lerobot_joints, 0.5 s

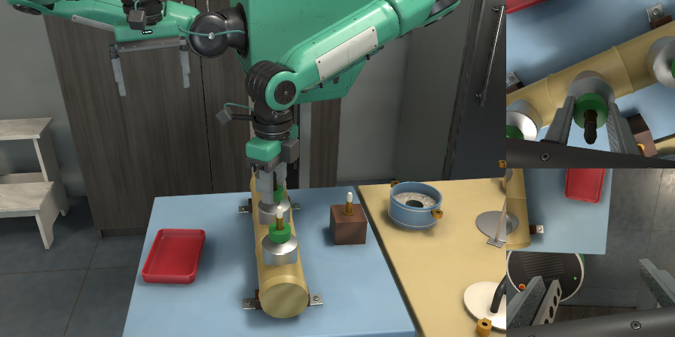R joints 12 110 13 127 -59 97 -141, 359 -409 311, 0 0 -100, 0 -100 0, 110. L joints 110 -17 -113 67 -60 73 119, 537 -228 138, 0 0 -100, -68 73 0, 36. Torso joints 524. Camera 1273 -452 627, -84 21 -49, 27 96 -4
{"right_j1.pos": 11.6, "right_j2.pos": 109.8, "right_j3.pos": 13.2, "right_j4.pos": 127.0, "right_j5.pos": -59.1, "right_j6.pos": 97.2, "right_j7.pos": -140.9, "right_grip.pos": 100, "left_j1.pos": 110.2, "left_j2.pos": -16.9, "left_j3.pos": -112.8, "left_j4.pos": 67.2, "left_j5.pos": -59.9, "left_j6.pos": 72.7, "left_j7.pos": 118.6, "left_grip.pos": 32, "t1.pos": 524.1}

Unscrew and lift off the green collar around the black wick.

{"right_j1.pos": 11.6, "right_j2.pos": 109.8, "right_j3.pos": 13.2, "right_j4.pos": 127.0, "right_j5.pos": -59.2, "right_j6.pos": 97.1, "right_j7.pos": -140.8, "right_grip.pos": 100, "left_j1.pos": 114.2, "left_j2.pos": -18.8, "left_j3.pos": -118.4, "left_j4.pos": 67.0, "left_j5.pos": -52.3, "left_j6.pos": 69.0, "left_j7.pos": 157.5, "left_grip.pos": 44, "t1.pos": 524.7}
